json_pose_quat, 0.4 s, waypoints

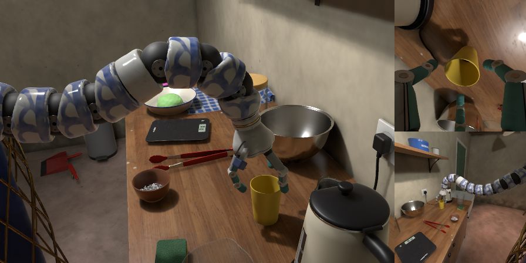R 742 333 115, 21 17 -96, -92 36 -13, 94, tips 0 -55 147, 48 28 147, -47 28 147. Camera 1016 -288 594, -53 72 -46, 83 56 -8
{"arm": {"position": [0.742, 0.333, 0.115], "rotation": [0.135, -0.566, 0.813, 0.011], "gripper": 0.094, "thumb": [0.000, -0.055, 0.147], "index": [0.048, 0.028, 0.147], "middle": [-0.047, 0.028, 0.147]}}

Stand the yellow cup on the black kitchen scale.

{"arm": {"position": [0.742, 0.333, 0.080], "rotation": [0.137, -0.565, 0.813, 0.011], "middle": [-0.048, 0.028, 0.147]}}
